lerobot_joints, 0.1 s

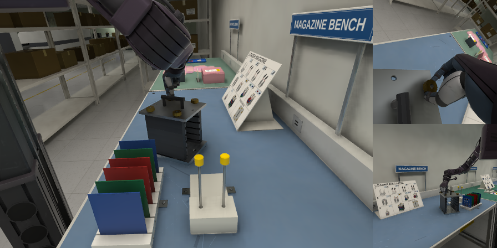R joints 34 33 -68 101 59 -52 -26, 380 2 181, 0 0 -100, 17 99 0, 11, tips 12 22 104, 14 56 105, 6 36 57, -8 33 52, -17 33 46. Torso joints 929. Base. Camera 78 -677 415, 43 80 -43, 87 -49 -6
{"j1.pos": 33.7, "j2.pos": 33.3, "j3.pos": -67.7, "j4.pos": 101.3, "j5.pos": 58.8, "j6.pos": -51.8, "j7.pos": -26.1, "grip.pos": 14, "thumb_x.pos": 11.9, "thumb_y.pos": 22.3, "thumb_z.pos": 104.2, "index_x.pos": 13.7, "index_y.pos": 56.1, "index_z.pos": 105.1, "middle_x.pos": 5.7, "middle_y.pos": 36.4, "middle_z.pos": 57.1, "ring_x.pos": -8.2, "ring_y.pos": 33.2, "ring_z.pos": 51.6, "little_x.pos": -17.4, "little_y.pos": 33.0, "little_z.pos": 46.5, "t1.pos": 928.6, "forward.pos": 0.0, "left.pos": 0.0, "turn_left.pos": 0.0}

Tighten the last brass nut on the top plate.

{"j1.pos": 30.6, "j2.pos": 33.4, "j3.pos": -65.6, "j4.pos": 103.9, "j5.pos": 50.4, "j6.pos": -51.7, "j7.pos": -15.2, "grip.pos": 0, "thumb_x.pos": 15.0, "thumb_y.pos": 38.6, "thumb_z.pos": 100.0, "index_x.pos": 15.4, "index_y.pos": 40.3, "index_z.pos": 100.1, "middle_x.pos": 5.7, "middle_y.pos": 36.4, "middle_z.pos": 55.7, "ring_x.pos": -8.3, "ring_y.pos": 33.3, "ring_z.pos": 50.7, "little_x.pos": -17.3, "little_y.pos": 32.9, "little_z.pos": 45.0, "t1.pos": 928.6, "forward.pos": 0.0, "left.pos": 0.0, "turn_left.pos": 0.0}
